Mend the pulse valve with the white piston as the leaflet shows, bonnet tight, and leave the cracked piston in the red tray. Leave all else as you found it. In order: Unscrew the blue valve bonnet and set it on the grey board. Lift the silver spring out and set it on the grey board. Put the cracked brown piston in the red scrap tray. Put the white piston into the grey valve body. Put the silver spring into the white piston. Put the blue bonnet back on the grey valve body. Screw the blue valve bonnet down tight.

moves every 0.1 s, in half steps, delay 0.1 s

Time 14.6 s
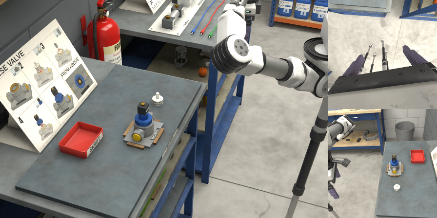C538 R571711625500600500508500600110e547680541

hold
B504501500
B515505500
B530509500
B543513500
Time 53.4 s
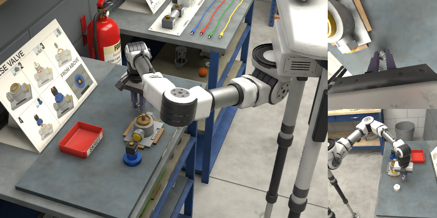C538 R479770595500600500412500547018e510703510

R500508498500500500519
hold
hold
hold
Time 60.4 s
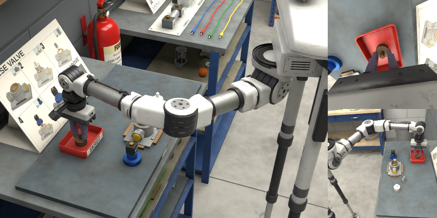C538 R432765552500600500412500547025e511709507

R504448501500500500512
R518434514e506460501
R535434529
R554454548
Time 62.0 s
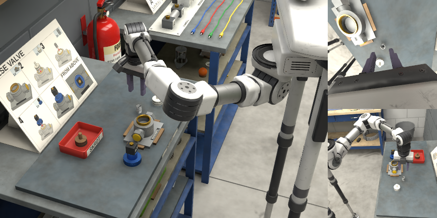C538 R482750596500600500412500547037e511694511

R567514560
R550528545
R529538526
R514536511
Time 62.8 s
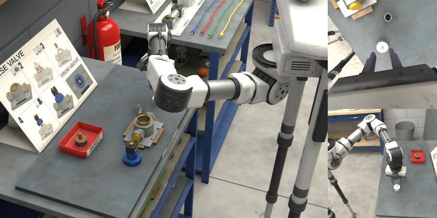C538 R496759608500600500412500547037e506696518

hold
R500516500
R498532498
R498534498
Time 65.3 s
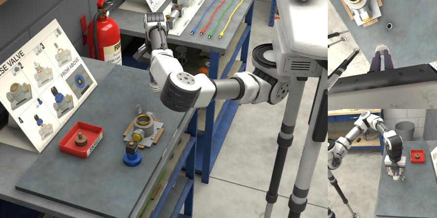C538 R493744597500600500412500547010e514692509

R472494396
R472502394
R472504396
R477510414
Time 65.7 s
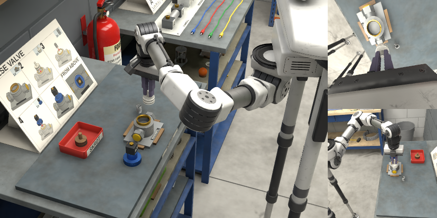C538 R487743575500600501412500547010e527696493

R482516435e538514465
R489522463
R495524485
R501516496
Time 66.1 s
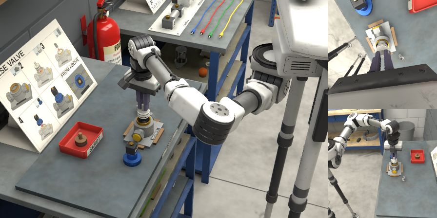C538 R484748565500600500412500547010e532699488

hold
hold
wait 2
R498502500
R498506500
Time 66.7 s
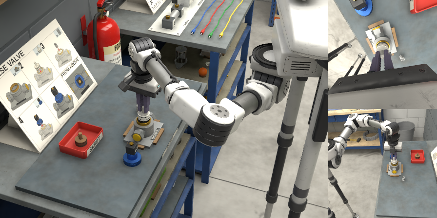C538 R484748565500600500412500547010e532699488

R500510502
R502510502
R500510500
R500510500
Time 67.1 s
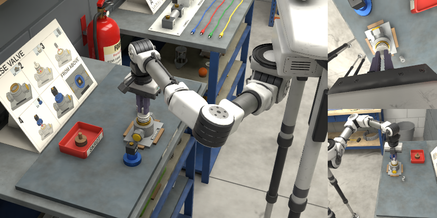C538 R484750565500600500412500547010e532700488

R500512500
R500512500
R500512500
R500512500
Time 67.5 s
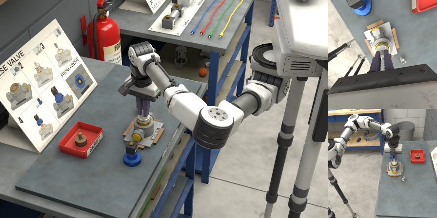C538 R484753565500600500412500547010e531702488

R500510500
R500510500
R500510500
R500510500
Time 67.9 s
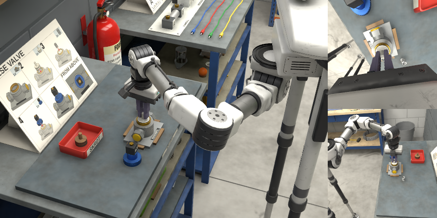C538 R484755565500600500412500547010e531703488

R500506500
hold
hold
R500502500500500500521
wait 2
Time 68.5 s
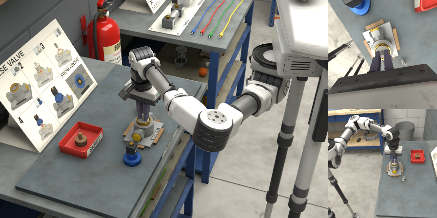C538 R484756565500600500412500547010e531704488

hold
hold
hold
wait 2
R500472500
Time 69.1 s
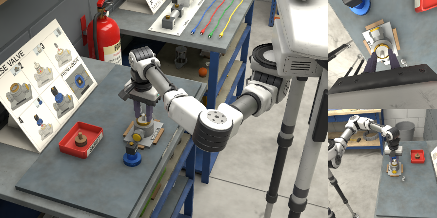C538 R484756565500600500412500547031e531704488

R500446508500500500510e498468508
R494446542e474462529
R485462576e447468553
R480482598e431478568
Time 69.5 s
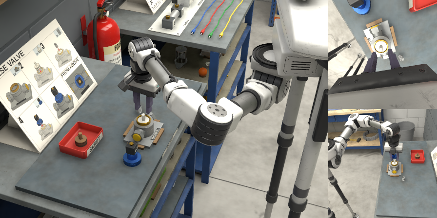C538 R483747571500600500412500547031e525697494

R481500602e432486572
R486530589
R488556569
R492568539
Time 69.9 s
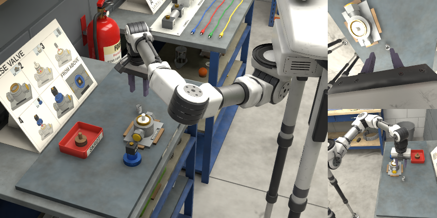C538 R480750591500600500412500547041e512697508

R497566514
R500550502
R500532500
R500516500
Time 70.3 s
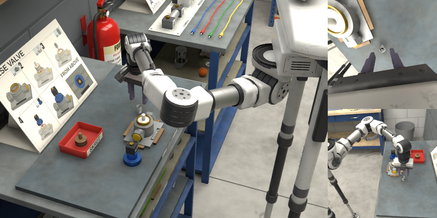C538 R479762595500600500412500547041e510703509

hold
hold
hold
R500514500e500498500
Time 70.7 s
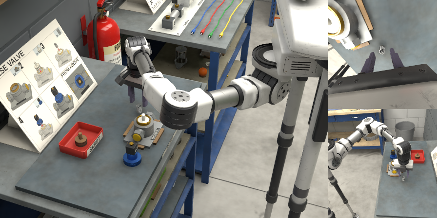C538 R479764595500600500412500547041e510704509

R500528500
R500528500
R502524500
R500520500
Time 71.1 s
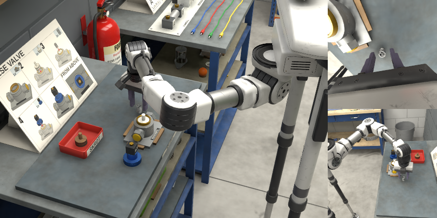C538 R479769595500600500412500547041e509706509

R500518500
R500510500
hold
hold
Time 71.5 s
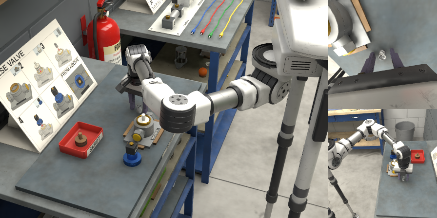C538 R479772595500600500412500547041e509707509

R500500500500500500474
hold
hold
hold
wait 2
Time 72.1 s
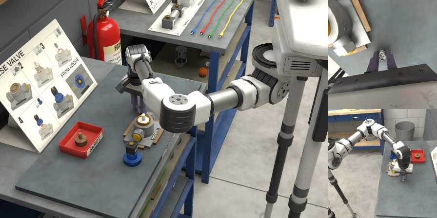C538 R479772595500600500412500547018e509707509

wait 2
R500476500
R500448500
R500424500e508458500
R501412496
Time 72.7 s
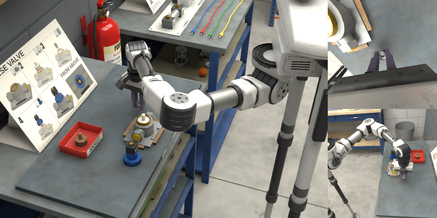C538 R479764595500600500412500547018e510702509

R503408484
R504416468
R509446443
R515476417e555494438
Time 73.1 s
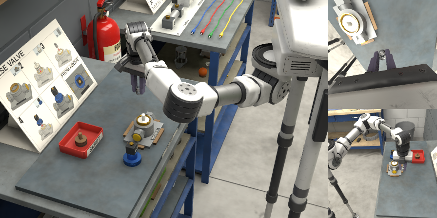C538 R480745590500600500412500547018e516695504

R517494407e565502429
R516502409e564510435
R513510427e551516451
R509518447e538516465
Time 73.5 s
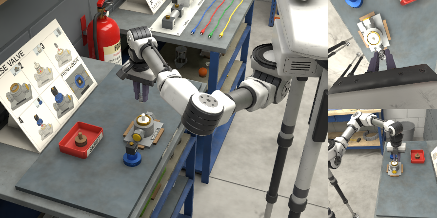C538 R483744571500600500412500547018e529697491

R504522470
R502522490
R500514498
hold
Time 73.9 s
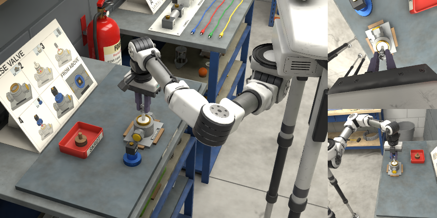C538 R484749565500600500412500547018e532700488

hold
hold
R500502500
R500504500
R500506500
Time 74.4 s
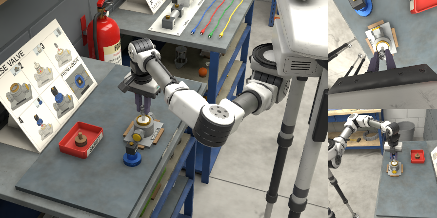C538 R484749565500600500412500547018e532700488

R500510500
R500510500
R500510500
R500510500
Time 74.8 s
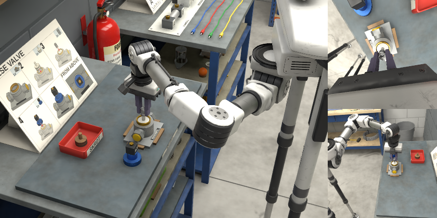C538 R484751565500600500412500547018e532701488

R500510500
R500510500
R500510500
R500510500
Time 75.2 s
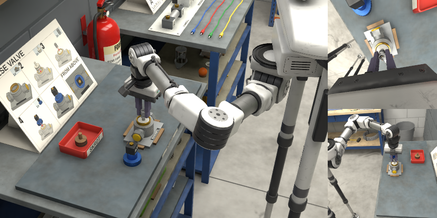C538 R484753565500600500412500547018e532702488

R500510500
R500510500
R500510500
hold
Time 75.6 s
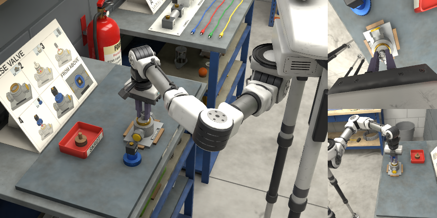C538 R484756565500600500412500547018e531704488

R500502500
hold
hold
R500500500500500500519
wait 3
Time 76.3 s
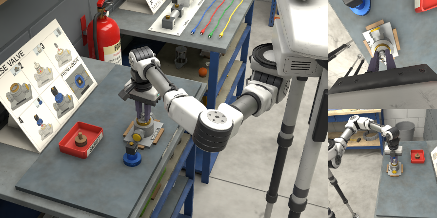C538 R484756565500600500412500547023e531704488

hold
hold
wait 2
R500474500
R499446496500500500537e508468502
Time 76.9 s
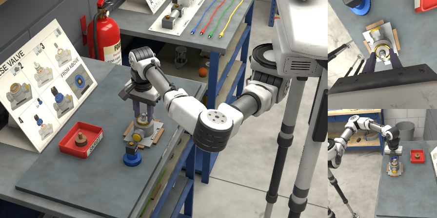C538 R484756565500600500412500547037e532703488

R490442467
R482452435
R477474412
R473494403
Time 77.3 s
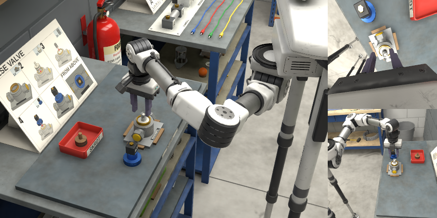C538 R481744555500600500412500547052e539700484

R473504403e544514472
R477512410e539512477
R484524436e526516485
R491534465
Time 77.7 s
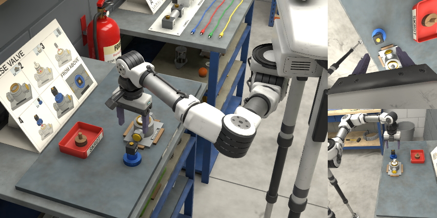C538 R476746535500600500412500547074e547703479

R495532487
R498526498
R500514502
hold
